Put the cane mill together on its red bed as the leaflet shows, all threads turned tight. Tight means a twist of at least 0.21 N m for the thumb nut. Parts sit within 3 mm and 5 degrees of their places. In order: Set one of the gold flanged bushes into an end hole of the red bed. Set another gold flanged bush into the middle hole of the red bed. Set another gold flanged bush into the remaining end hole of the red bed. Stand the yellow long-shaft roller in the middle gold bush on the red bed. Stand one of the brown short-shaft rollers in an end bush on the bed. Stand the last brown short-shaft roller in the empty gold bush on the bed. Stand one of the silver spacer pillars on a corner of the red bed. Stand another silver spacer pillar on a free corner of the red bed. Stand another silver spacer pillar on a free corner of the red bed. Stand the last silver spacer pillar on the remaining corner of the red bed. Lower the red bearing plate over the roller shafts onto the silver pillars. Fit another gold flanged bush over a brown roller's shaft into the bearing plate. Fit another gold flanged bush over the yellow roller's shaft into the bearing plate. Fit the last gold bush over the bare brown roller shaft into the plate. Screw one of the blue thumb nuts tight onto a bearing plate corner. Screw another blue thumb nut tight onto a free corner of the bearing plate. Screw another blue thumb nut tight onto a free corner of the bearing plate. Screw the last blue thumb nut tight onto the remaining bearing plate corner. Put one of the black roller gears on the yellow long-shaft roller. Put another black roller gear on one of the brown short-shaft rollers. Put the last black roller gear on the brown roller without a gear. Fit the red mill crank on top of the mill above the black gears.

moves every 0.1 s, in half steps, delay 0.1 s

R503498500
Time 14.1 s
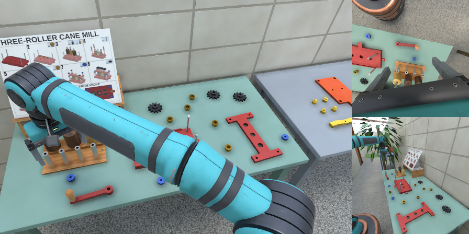C546 R425649359500600500424500436110

E497489
E491465
E484435
E480415
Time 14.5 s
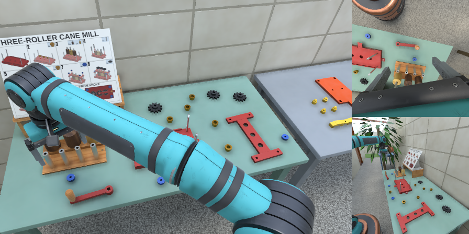C546 R424649359500600500424500436110

E480417
E486441
hold
hold
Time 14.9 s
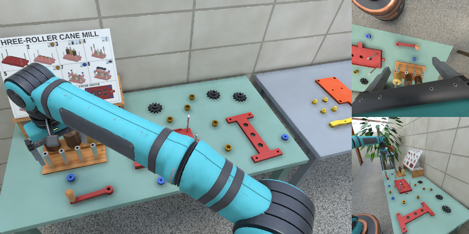C546 R424649359500600500424500436110

hold
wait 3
E501501
E507514
E521541
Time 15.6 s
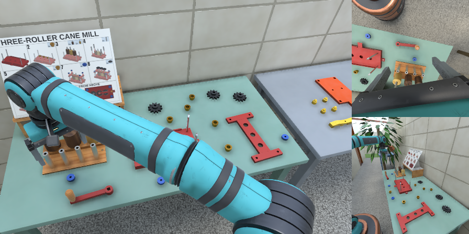C546 R425649359500600500424500436110

E539575
E556608
E568632
E573643
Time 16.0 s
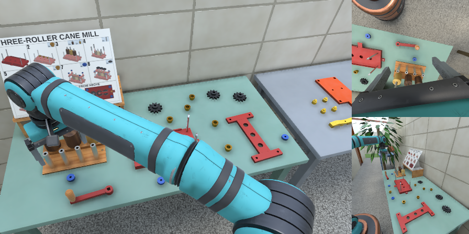C546 R425649359500600500424500436110

E571640
E562622
E547592
E529556
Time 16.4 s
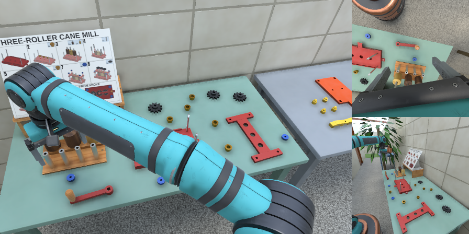C546 R425649359500600500424500436110

hold
hold
hold
hold
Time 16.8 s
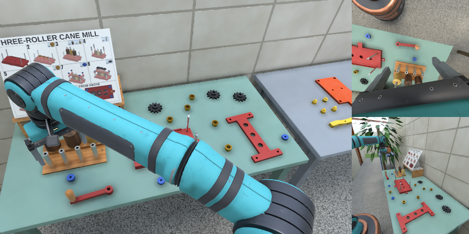C546 R425649359500600500424500436110

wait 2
R523496504
R549496510500502500500
R588512519500504500500
R622532526500506500460
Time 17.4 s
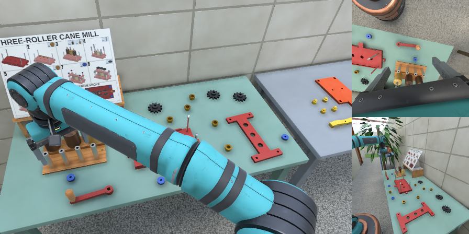C546 R427649359500600500423500436110

R642552532500508500460
R653564534500510500460
R653570535500512500460
R654574536502512501500
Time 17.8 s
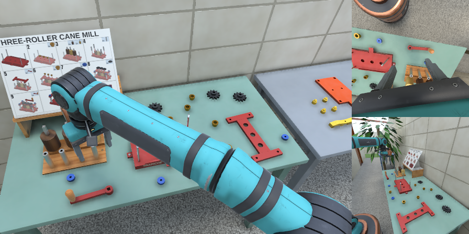C546 R448656364500600500421500439069

R654576535502514501500
R655576535501514498500
R654576533501514498500
R653576533501514498500
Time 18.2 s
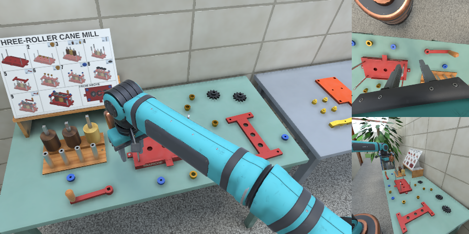C546 R472668370499600499416499445047

R652580532501512498500
R651584532501512498500
R645590533501512498500
R637596530501510498500
